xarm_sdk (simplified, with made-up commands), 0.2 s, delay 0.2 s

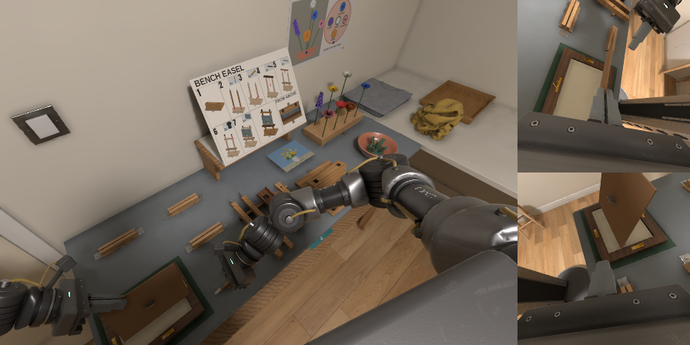R 370 -1 108, -10 74 -67, 99 13 0, 0. L 400 207 161, -3 -70 -72, -90 -30 32, 2. Base. Camera 123 -30 784, 63 -26 -73, -38 -93 0
right.set_servo_cartesian([369.6, -0.5, 107.5, 179.9, -48.2, 97.7])
right.set_gripper_position(0)
left.set_servo_cartesian([400.0, 207.0, 161.4, 155.9, -38.2, -56.4])
left.set_gripper_position(15)
base.move(0.0, 0.0, 0.0)

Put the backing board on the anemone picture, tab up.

right.set_servo_cartesian([369.9, -0.6, 107.2, 179.9, -48.2, 97.6])
left.set_servo_cartesian([377.0, 215.6, 148.5, 154.5, -37.9, -55.9])
left.set_gripper_position(0)
